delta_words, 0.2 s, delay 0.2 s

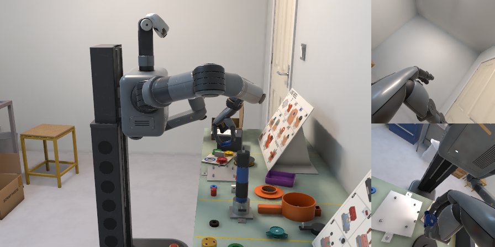R 162 466 1403, 25 96 -10, -90 27 35, 32, tips 17 21 123, 26 69 124, 6 70 125, -14 43 56. L 131 336 1980, 74 -3 67, 64 31 -70, 96, tips 17 13 122, 29 -106 123, 6 -107 125, -18 -107 121. Base. Camera 582, 0 27 96, 100 0 0

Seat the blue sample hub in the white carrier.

R left 57 down 40 away 59 tipnear 4 ccw 16 tipleft 8 close 15t502517496i499492498m500492497r500500500 L right 0 tipaway 0 B500500500
